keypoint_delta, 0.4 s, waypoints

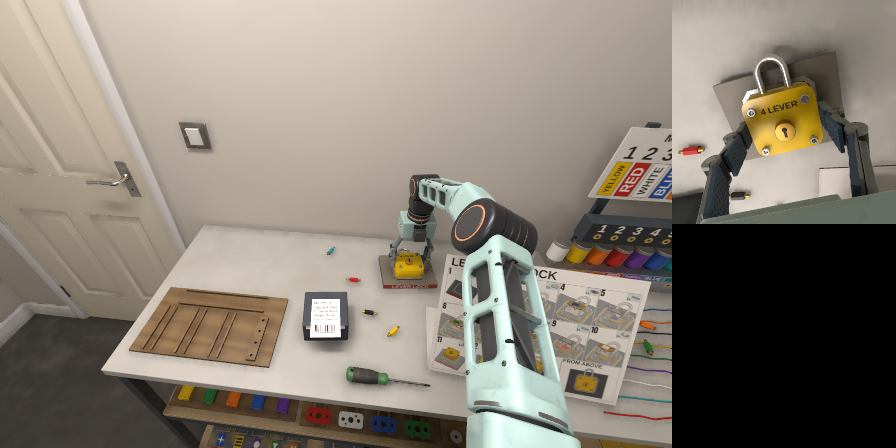R 233 713 680, 0 100 0, 100 0 1, 87. Base. Camera 773, 0 63 77, 100 0 0

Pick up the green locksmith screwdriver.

R500499500485501502515500500 B500500500
